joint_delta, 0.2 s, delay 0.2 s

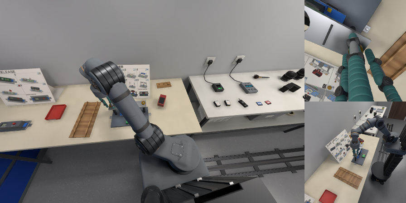R joints -58 26 34 86 -20 71 128, 489 348 151, 0 -1 -100, -90 43 0, 39. Torso joints 795. Base. Head -13 54. Camera 11 152 760, 58 -14 -80, -23 -97 0

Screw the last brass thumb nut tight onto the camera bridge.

R570407487526508484043500 B500500500
